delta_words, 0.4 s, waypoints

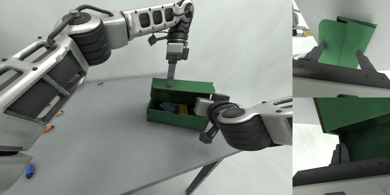R 234 222 306, 28 35 89, -95 -2 31, 2. L 95 155 356, -6 98 -21, 28 22 93, 91. Base. Head 18 34. Camera 347, 0 55 83, 100 0 0

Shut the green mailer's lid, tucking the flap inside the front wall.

R right 2 up 1 away 1 cw 1 close 2 L right 2 down 29 away 9 tipnear 3 tipleft 1 close 1 B500500500
